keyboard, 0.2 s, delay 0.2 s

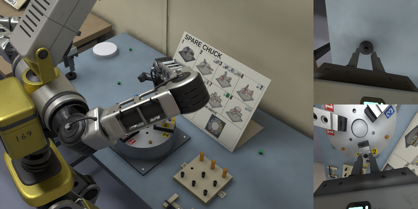R 19 884 907, 0 100 0, 30 0 95, 20. L -402 974 1313, -1 100 0, 70 0 -72, 34. Base. Camera 1032, 0 68 74, 100 1 0

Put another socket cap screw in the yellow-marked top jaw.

R> d9 r3 s28 q14
